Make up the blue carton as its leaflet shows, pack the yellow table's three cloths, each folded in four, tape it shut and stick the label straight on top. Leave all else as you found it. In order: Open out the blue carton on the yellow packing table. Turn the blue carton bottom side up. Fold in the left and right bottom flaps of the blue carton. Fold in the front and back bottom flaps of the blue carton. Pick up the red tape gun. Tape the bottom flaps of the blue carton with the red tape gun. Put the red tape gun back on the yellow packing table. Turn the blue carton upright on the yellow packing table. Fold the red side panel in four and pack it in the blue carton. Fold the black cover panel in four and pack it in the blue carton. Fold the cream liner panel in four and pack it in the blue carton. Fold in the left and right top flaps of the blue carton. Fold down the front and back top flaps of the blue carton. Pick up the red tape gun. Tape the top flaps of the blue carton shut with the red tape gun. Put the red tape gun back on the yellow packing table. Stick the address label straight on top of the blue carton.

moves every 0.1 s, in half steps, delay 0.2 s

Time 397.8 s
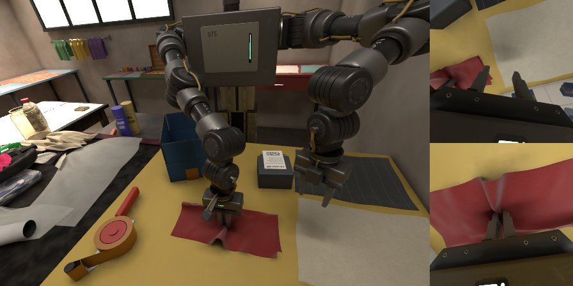C533 R497641347500600500403500526006e473547398 L556609340501600499568499427050e604514368

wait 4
R496508502
hold
hold
R497506500
hold
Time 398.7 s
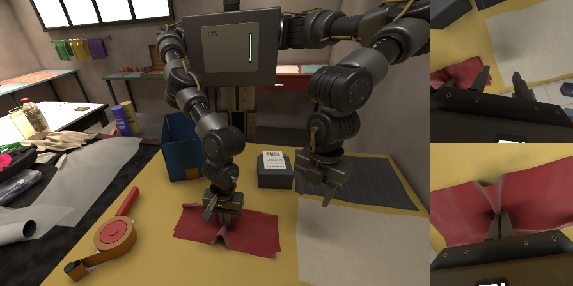C533 R497641347500600499403500526004e472546398 L556609340501600499568499427050e604514368

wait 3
R496508502
hold
hold
R497506500
hold
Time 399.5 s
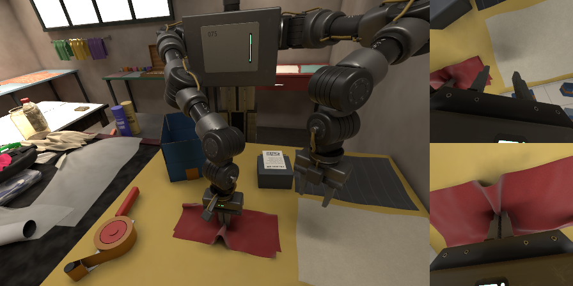C533 R497641347500600499403500526004e472546398 L556609340501600499568499427050e604514368

R498506503502500501500
hold
hold
R497508500
hold
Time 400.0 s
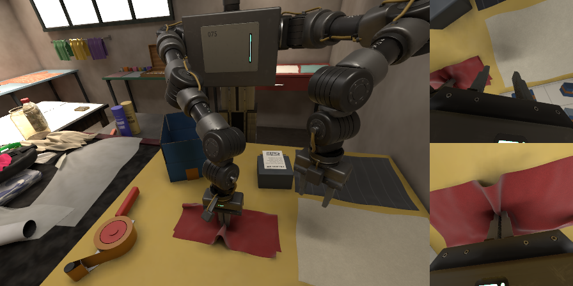C533 R497641347500600500403500526004e473546398 L556609340501600499568499427050e604514368

hold
R499506502
hold
hold
hold
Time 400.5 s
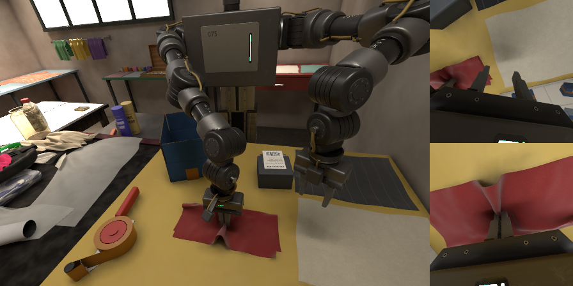C533 R497641347500600500403500526004e474547398 L556609340501600499568499427050e603514368

hold
hold
R496508502
hold
hold
R499506502
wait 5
R497508500
hold
hold
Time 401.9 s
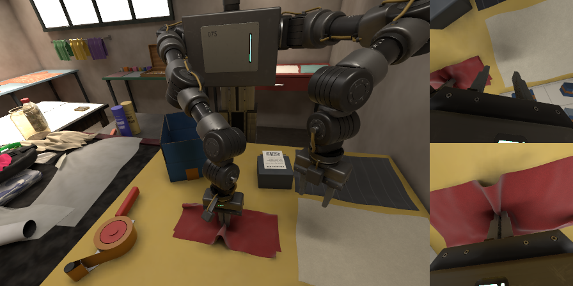C533 R497641347500600500403500526004e474547398 L556609340501600499568499427050e604514368

R498506503
hold
hold
R497508500
hold
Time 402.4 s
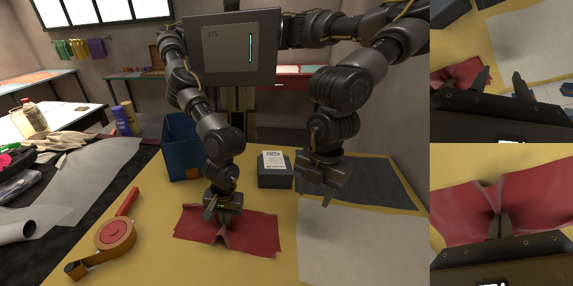C533 R497641347500600500403500526004e473546398 L556609340501600499568499427050e604514368

R497506500
hold
hold
hold
hold
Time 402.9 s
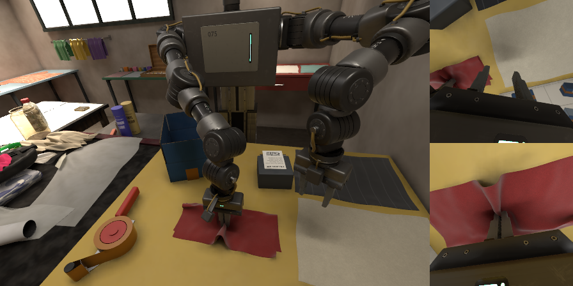C533 R497641347500600500403500526004e474547398 L556609340501600499568499427050e604514368

R499498502
R499496502
R497494500
R499490502
R500480500
R500472500
